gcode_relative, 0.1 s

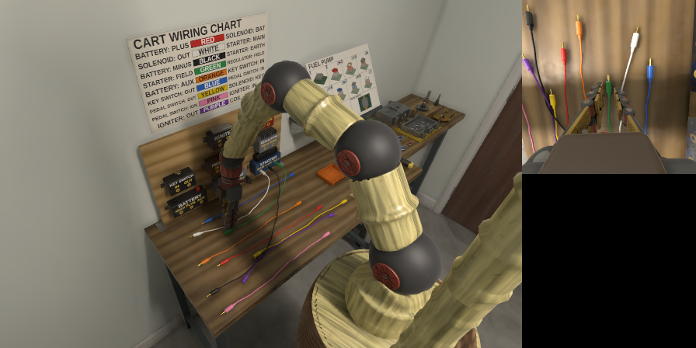R 614 -75 942, -4 20 -98, 97 -23 -9, 20. Camera 45 434 1833, 47 -59 -65, -78 -63 1

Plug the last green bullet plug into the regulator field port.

G91 G1 X-0.5 Y0.1 Z-8.6
